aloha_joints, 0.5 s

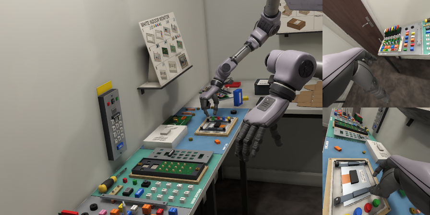R joints -32 40 90 70 -20 -26, 277 -459 63, 6 18 -98, 100 5 7, 17, tips 15 25 124, 22 69 125, 5 44 74, -11 40 66, -27 37 59. L joints 22 23 85 23 -71 -2, 593 425 283, 0 0 -100, -100 0 0, 96, tips 15 12 123, 26 -105 124, 5 -106 125, -16 -106 122, -40 -102 103. Torso joints 734. Base. Camera 1113 1197 706, -31 -90 -30, -93 36 -11
[0.385, 0.396, 1.489, 0.405, -1.234, -0.033, 1.00, 0.015, 0.012, 0.123, 0.026, -0.105, 0.124, 0.005, -0.106, 0.125, -0.016, -0.106, 0.122, -0.040, -0.102, 0.103, -0.550, 0.690, 1.573, 1.230, -0.348, -0.447, 0.17, 0.015, 0.025, 0.124, 0.022, 0.069, 0.125, 0.005, 0.044, 0.074, -0.011, 0.040, 0.066, -0.027, 0.037, 0.059, 0.734, 0.000, 0.000, 0.000]

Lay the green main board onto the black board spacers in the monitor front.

[0.385, 0.396, 1.489, 0.405, -1.235, -0.033, 1.00, 0.015, 0.012, 0.123, 0.026, -0.105, 0.124, 0.005, -0.106, 0.125, -0.016, -0.106, 0.122, -0.040, -0.102, 0.103, -0.390, 0.635, 1.404, 0.992, -0.323, 0.030, 0.17, 0.015, 0.024, 0.124, 0.023, 0.069, 0.125, 0.005, 0.044, 0.074, -0.012, 0.040, 0.065, -0.027, 0.037, 0.059, 0.734, 0.000, 0.000, 0.000]
